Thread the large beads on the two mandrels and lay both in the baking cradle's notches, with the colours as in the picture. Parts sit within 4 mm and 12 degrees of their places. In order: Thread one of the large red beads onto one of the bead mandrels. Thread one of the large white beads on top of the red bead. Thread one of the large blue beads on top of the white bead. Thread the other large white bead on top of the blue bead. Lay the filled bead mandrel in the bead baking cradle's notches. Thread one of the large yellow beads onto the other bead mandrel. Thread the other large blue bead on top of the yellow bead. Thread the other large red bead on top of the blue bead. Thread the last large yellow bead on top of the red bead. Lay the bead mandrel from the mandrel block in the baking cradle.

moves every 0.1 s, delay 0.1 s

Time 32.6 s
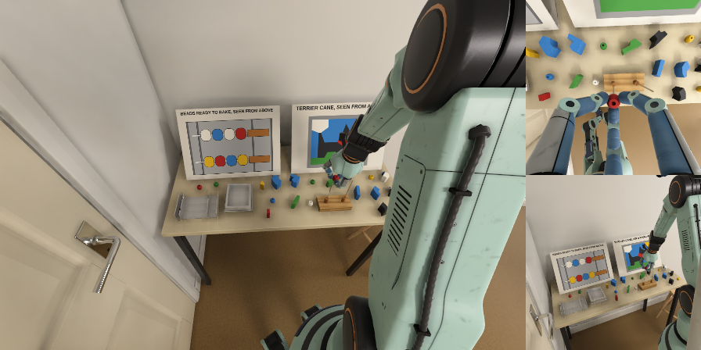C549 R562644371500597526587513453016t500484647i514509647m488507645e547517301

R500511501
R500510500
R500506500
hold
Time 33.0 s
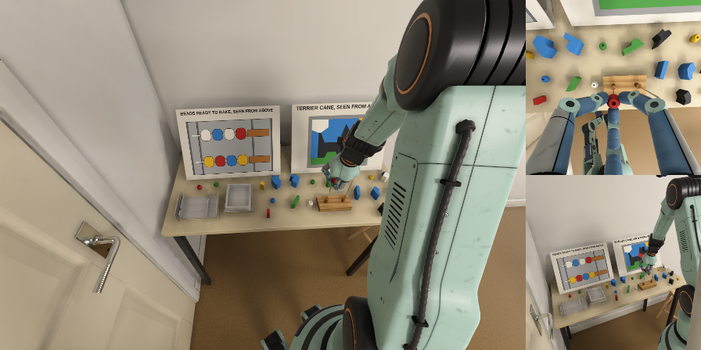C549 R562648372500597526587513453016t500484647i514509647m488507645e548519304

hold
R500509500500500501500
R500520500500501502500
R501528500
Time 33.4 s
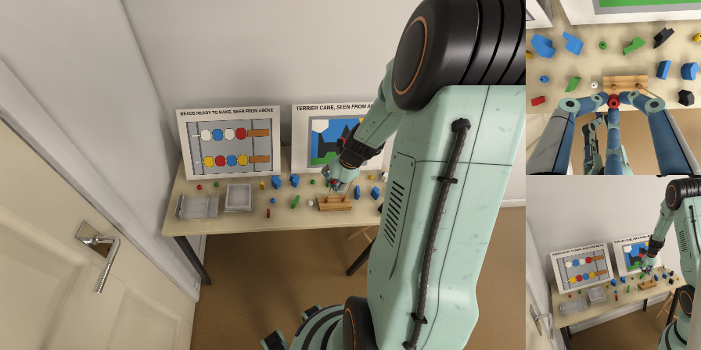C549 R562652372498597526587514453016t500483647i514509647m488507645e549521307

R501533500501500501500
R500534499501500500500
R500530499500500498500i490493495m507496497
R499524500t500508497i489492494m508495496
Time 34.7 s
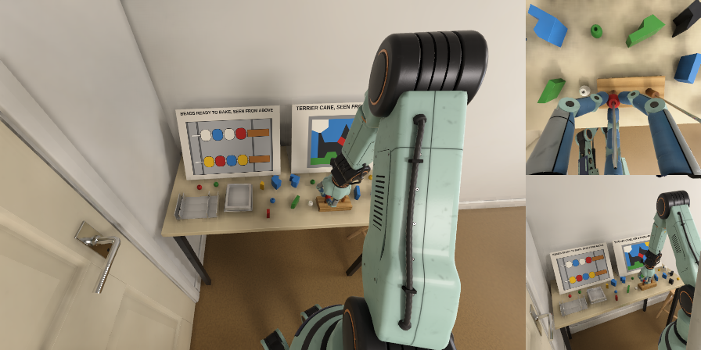C549 R562671372500596526587513453016t500483647i514508647m487507646e550532320

Rt500499500i501501500m499501500
Rt500497500i503502500m497502500
Rt500495500i504502500m496503500
Rt500491499i509505499m491505500
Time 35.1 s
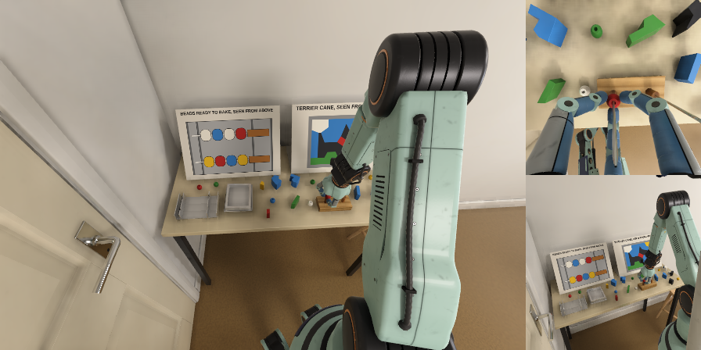C549 R562671372500596526587513453022t500480647i517510647m485509646e550532320

Rt500494500i506503499m493504501
hold
R500499498
R500494491
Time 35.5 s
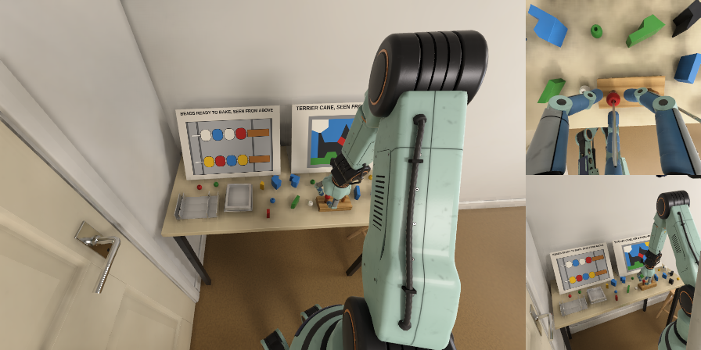C549 R562671372500596526587513453035t500474647i523513646m479512646e550532320

R499488484500501500500
R496488482501506500500
R491492486501511500500
R487497493501514500500
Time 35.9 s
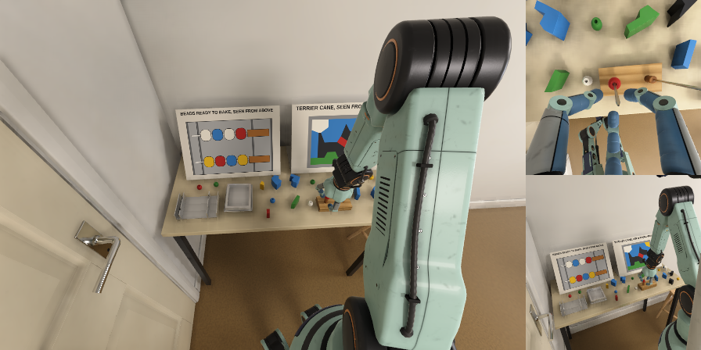C549 R560666365502596527583514446036t500474647i523513646m478512646e548527314

R485501499502516500500
R485503502502517499500
R484503502502518499500
R484503502501518499500
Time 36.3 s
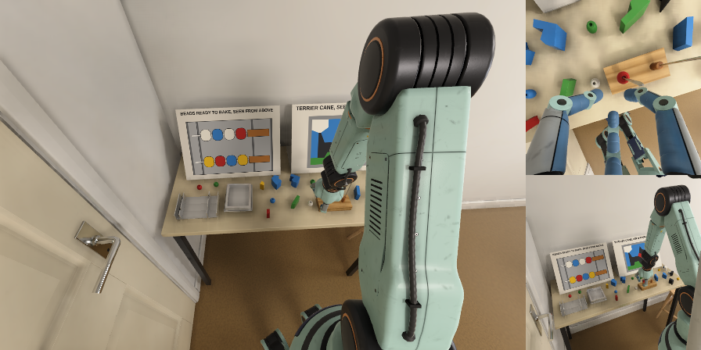C549 R554667366510595529567515427036t500474647i523513646m478512646e542527314

R484503503500518499500
R485502503500517500500
R485502503500517500500
R486503503499518500500
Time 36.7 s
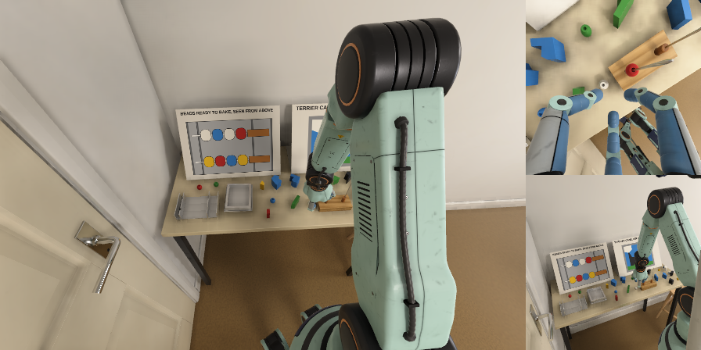C549 R548668367518595525545515412036t500474647i523513646m478512646e536529316

R486502503499517501500
R487502503499517502500
R488502503499517502500
R490502503499514502500
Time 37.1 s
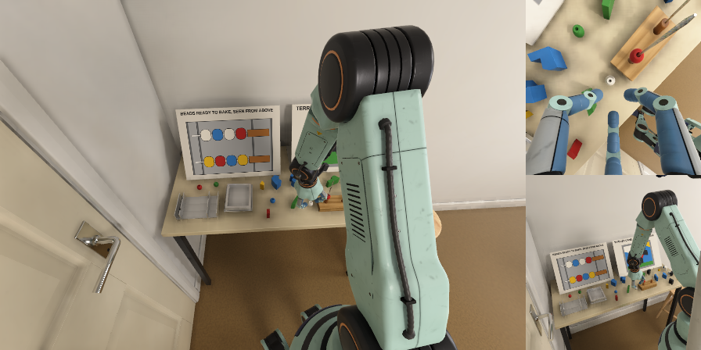C549 R542669368522596518520514403036t500474647i523513646m478512646e532531318

R492501502499512502500
R494501501499509501500
R496501501499505501500
R498504501500502501500
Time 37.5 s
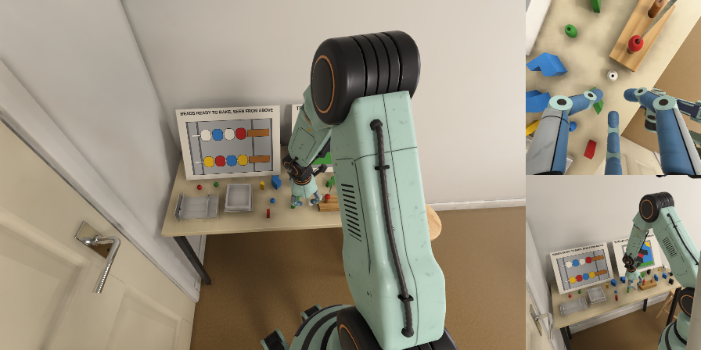C549 R539669369522597514507513401036t500474647i523513646m478512646e530532319

R500506500
R501505500
R500503500
R500502500500500500500
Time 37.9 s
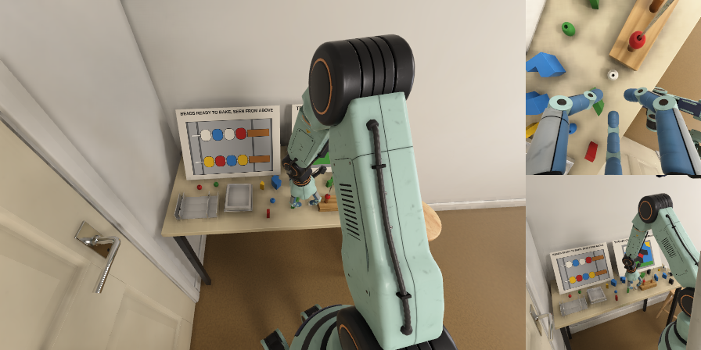C549 R539671369522597514506513401036t500474647i523513646m478512646e530534320

hold
hold
hold
R508502506500502500500t500503499i498499499m502499499
R516506511500503500500t500506498i494496498m506496498
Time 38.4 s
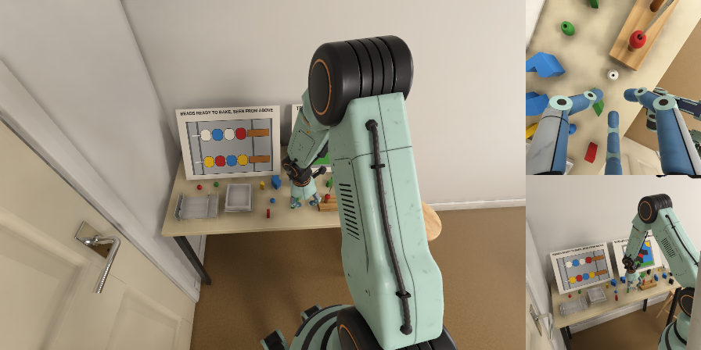C549 R540672369522597514506513401036t500474647i523513646m478512646e531535321

R517513511500502500500t500502500i499499500m501499500
R513519509500501500500t500504499i496498499m504497499
R508519506t500499500i500501500m500500501
R504516503t500504499i495498499m505498499
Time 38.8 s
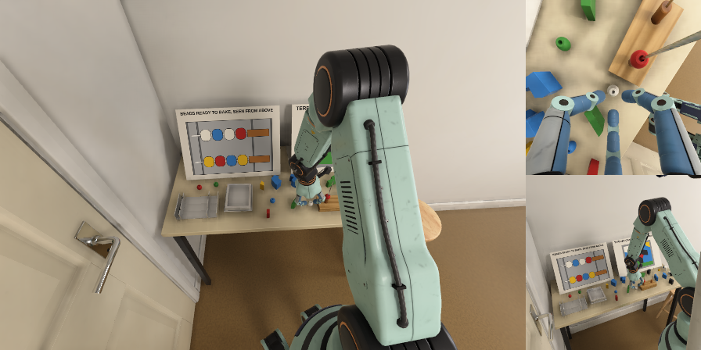C549 R546678373522597513502513401027t500478646i519511645m482510646e534541327

R502512501t500500501i500500501m500501500
R501509500t500504499i496497499m504498498
R500505500t500497501i502501501m497502501
R500503500i502501501
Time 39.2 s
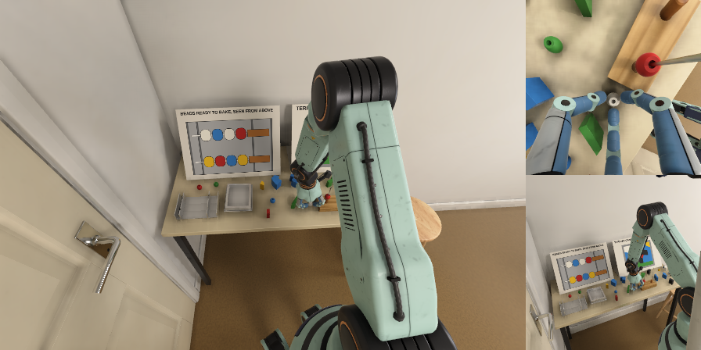C549 R547683374522597513503513401022t500481646i517510645m484509645e534544329

Rt500497501m496502502
hold
hold
R500502500t500505500i496498500m504497500
R501504500
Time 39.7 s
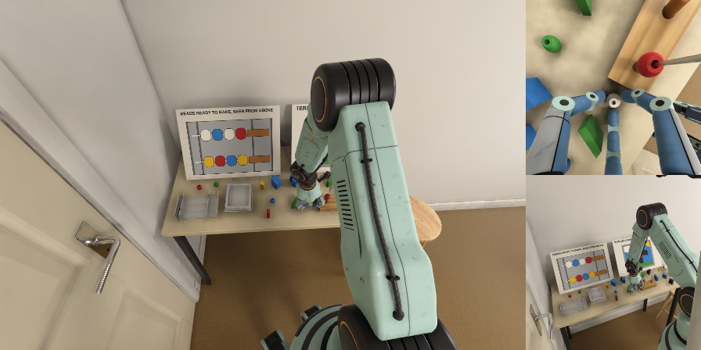C549 R547683374522597513503513401027t500478646i518511646m482511646e534544330

Rt500505500i496498500
Rt500505500i496498500m503499501
Rt500499500i501500500m503499501
Rt500502498i497498498m502499499
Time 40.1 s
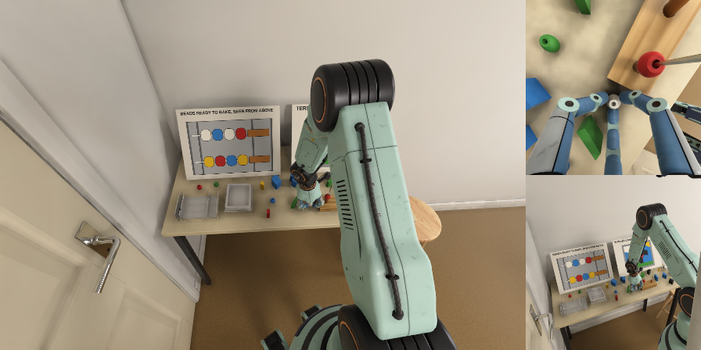C549 R547684374522597513503513401018t500483647i515509647m486508646e534544330

Rt500505497i493495496m505497497
R500500501t500510496i488493494m508496495
R500489500t500508497i489494495
R499476500i490494495
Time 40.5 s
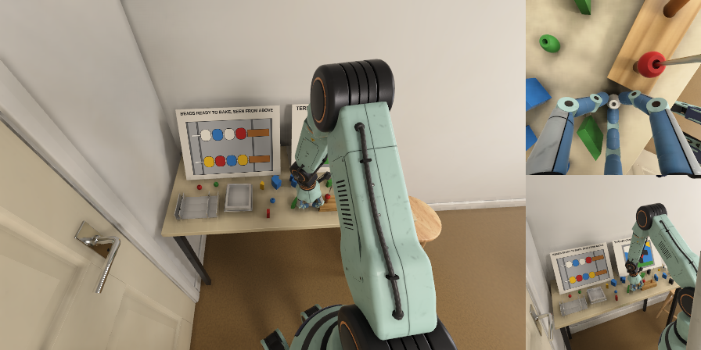C549 R547682374522597513503513401016t500484646i514509646m487507645e534543328

R499467499502497499500m509496496
R499464499503492498500
R499468499505487498500
R499475499506484499500
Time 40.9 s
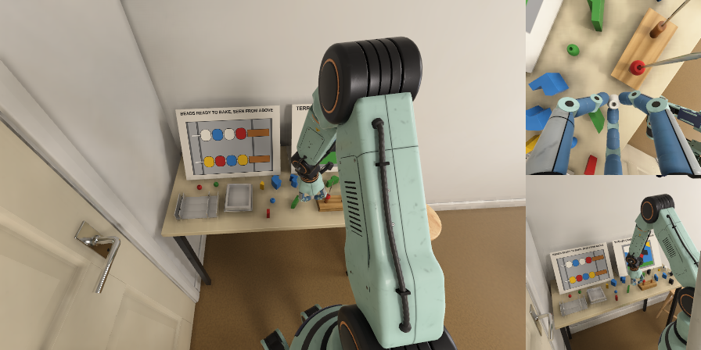C549 R546668374522595521514518403016t500484646i514509646m487507646e534532319

R499479499507483500500
R500479499507483500500
R500478499506483501500
R499477499505483502500
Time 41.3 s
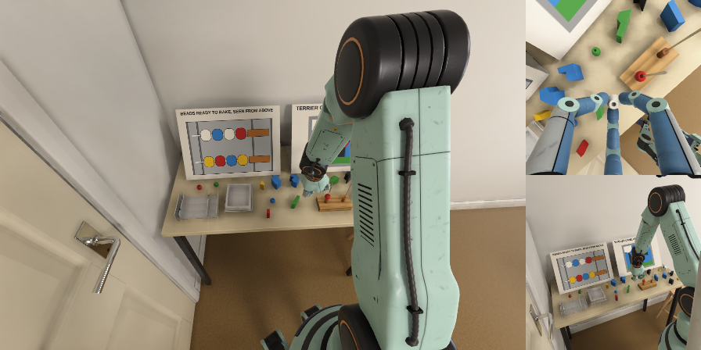C549 R546658374515593535538527412016t500484646i514509646m487507646e537524310

R500476498505483502500
R501476499505483503500
R503477499503483502500
R507480498501483501500
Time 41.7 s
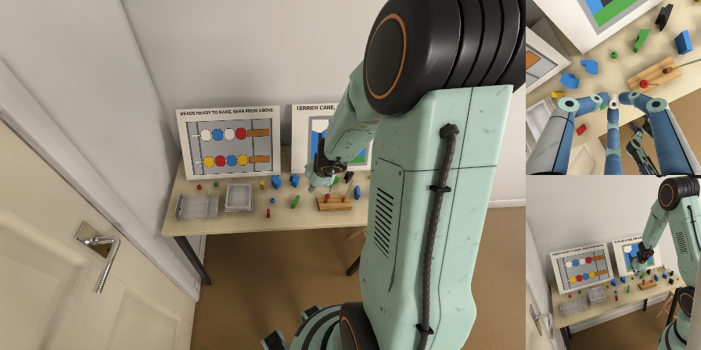C549 R546647373502590544559534427016t500484646i514509646m487507646e540517300

R512483497498484500500
R519486494495485498500
R523489493494486496500
R524491493493486494500
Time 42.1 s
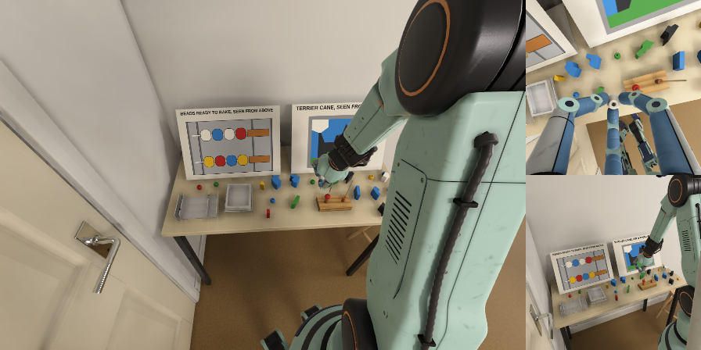C549 R553641371494592538575529440016t500484646i514509646m487507646e544514295

R522492494493487493500
R518493495493490493500
R513495496494492494500i491493495m510497495
R509497497496494496500
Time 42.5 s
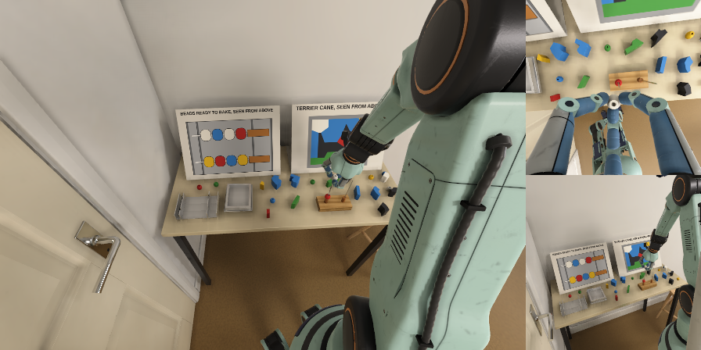C549 R561638368498596528586516451016t500484646i514509646m487507646e546514294

R505501499498497497500
R501505500
R499506500
R500504500
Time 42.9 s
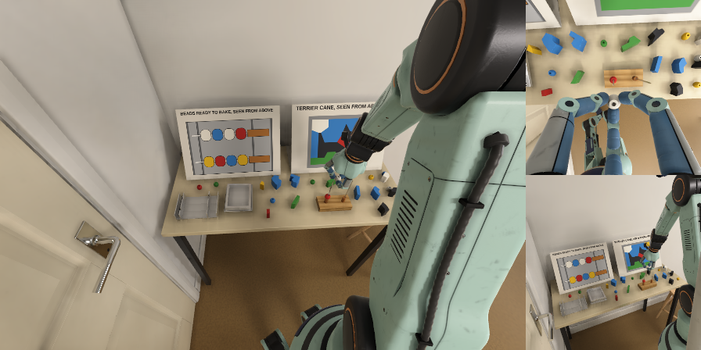C549 R562639367500597526587513453016t500484646i515508646m488507645e546514295

hold
hold
hold
R500506508
R499511515
